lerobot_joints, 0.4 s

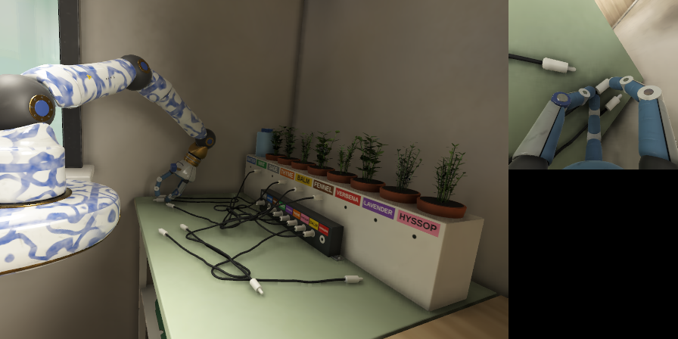R joints -53 65 -27 72 -134 -77 84, 394 363 18, -49 8 -87, -24 95 22, 18, tips 0 -5 147, 31 18 147, -8 7 147. Torso joints 509. Base. Camera 214 -677 321, 44 88 -17, 90 -43 8
{"j1.pos": -52.5, "j2.pos": 65.3, "j3.pos": -27.2, "j4.pos": 72.3, "j5.pos": -134.0, "j6.pos": -77.3, "j7.pos": 84.4, "grip.pos": 13, "thumb_x.pos": 0.0, "thumb_y.pos": -5.3, "thumb_z.pos": 146.6, "index_x.pos": 31.1, "index_y.pos": 17.6, "index_z.pos": 146.6, "middle_x.pos": -7.8, "middle_y.pos": 7.0, "middle_z.pos": 146.7, "t1.pos": 509.3, "forward.pos": 0.0, "left.pos": 0.0, "turn_left.pos": 0.0}

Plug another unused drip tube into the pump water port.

{"j1.pos": -50.0, "j2.pos": 61.9, "j3.pos": -27.1, "j4.pos": 74.0, "j5.pos": -132.3, "j6.pos": -80.1, "j7.pos": 84.5, "grip.pos": 2, "thumb_x.pos": 0.0, "thumb_y.pos": 1.1, "thumb_z.pos": 143.5, "index_x.pos": 31.3, "index_y.pos": 17.6, "index_z.pos": 146.6, "middle_x.pos": -0.3, "middle_y.pos": 0.2, "middle_z.pos": 142.3, "t1.pos": 509.4, "forward.pos": -0.1, "left.pos": 0.0, "turn_left.pos": 0.0}
